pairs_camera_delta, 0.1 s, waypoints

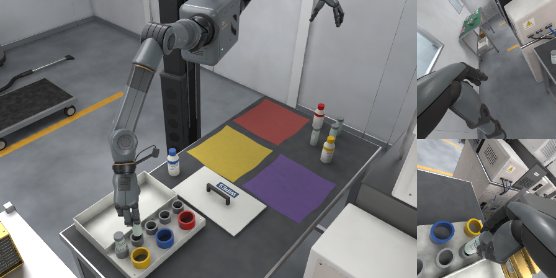R -215 223 1138, 1 77 63, 6 63 -77, 21, tips 17 27 123, 25 65 125, 6 64 125, -13 42 57. L 516 -521 1728, -1 78 63, -91 -26 32, 96, tips 17 13 122, 29 -106 123, 6 -107 125, -18 -107 121. Base. Camera 1039, 0 -78 -63

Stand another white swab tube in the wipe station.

R: position x=-2 y=+4 z=+3 grip=-14 thumb thumb_x=+2 thumb_y=+11 thumb_z=-3 index index_x=-1 index_y=-6 index_z=-1 middle middle_x=+0 middle_y=-4 middle_z=-1 ring ring_x=+0 ring_y=-1 ring_z=+0 | L: position x=+0 y=+0 z=+0 rotation rx=+0.1 ry=+0.2 rz=-0.5
